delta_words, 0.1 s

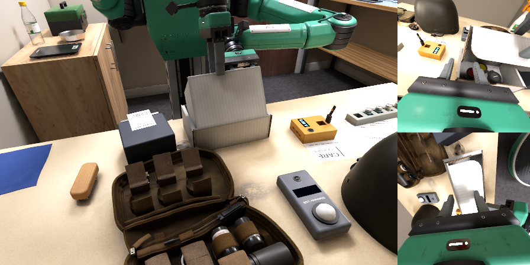R 33 223 577, 5 97 -24, -22 24 94, 49. L 128 296 634, 24 37 -90, -97 -1 -26, 48. Base. Camera 406, -3 58 81, 100 5 0

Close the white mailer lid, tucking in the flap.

R down 1 tipaway 0 open 1 L right 12 up 7 away 21 tipaway 9 cw 2 tipleft 4
